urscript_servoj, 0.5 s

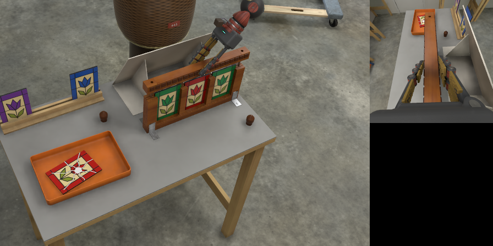R joints -6 19 44 77 -55 57 -48, 627 -129 245, 3 -68 -73, -100 -4 -1, 41. Torso joints 392. Base. Camera 1642 -870 1354, -54 38 -75, 48 87 9
servoj([-0.0996, 0.3345, 0.7763, 1.3517, -0.9515, 0.9902, -0.8315])
rq_move(175)
set_torso([0.392])
set_base([0.000, 0.000, 0.0000])

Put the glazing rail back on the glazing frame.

servoj([-0.0997, 0.3702, 0.7897, 1.3338, -0.9689, 0.9727, -0.8012])
rq_move(194)
set_base([0.000, 0.000, 0.0001])
